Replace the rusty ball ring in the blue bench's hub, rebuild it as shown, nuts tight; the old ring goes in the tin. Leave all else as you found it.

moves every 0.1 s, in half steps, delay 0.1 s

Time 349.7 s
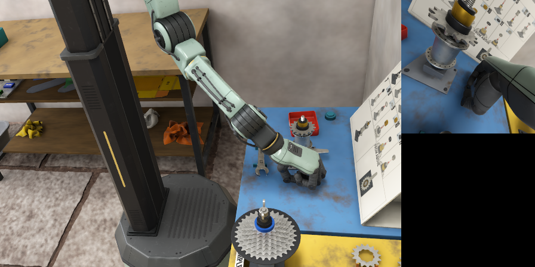C539 R539716451504600499596495473005t522538628i524570631m508553590r487548579e463625520

hold
Rt501507498i501493497m500500496r500500497
Rm500500496r500500497
Rm500500496r500500497
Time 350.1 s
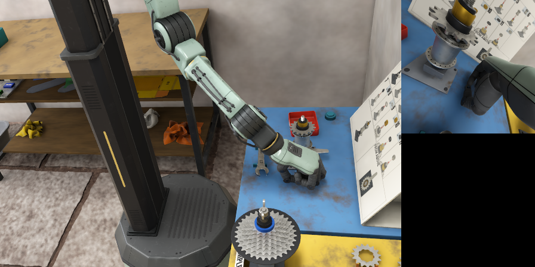C539 R539716451504600499596495473003t522539628i524570630m508553584r487549574e463625520

Rm500500496r500501497
Rm500500496r500501497
hold
R500494500m500500497r500501497
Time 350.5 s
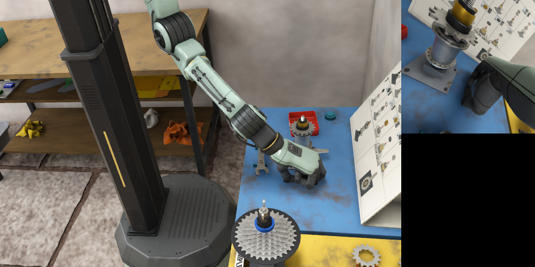C539 R539716451504600499596495473003t523539628i524570630m508553579r487549571e463625520

R500486500
R500472500t500507497m500501498r500501498
R500456500
R500432500m500501499r500501499
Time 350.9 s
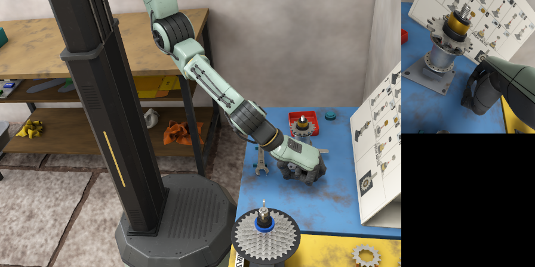C539 R539712451505600499596495473004t522539628i524570630m508553577r487550568e461626522

R500412500
R500402500
R500400500
R502400504501496502500
